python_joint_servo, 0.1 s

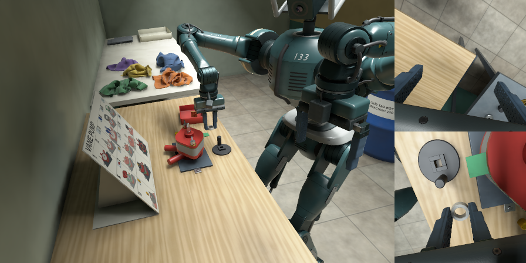R joints 111 47 -117 130 -87 73 6, 337 -168 78, 0 -1 -100, 96 -30 0, 26. L joints -17 125 26 97 124 -92 21, 405 389 290, 0 0 -100, 0 100 0, 110. Torso joints 352. Base. Camera 850 689 624, -41 -77 -49, -86 50 -8
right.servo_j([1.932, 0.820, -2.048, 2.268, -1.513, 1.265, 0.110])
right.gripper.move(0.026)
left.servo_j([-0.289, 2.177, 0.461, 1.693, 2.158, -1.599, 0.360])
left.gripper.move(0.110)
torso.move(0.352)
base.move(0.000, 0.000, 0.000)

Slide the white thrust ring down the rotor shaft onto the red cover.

right.servo_j([2.005, 0.781, -1.972, 2.156, -1.359, 1.347, 0.017])
right.gripper.move(0.016)
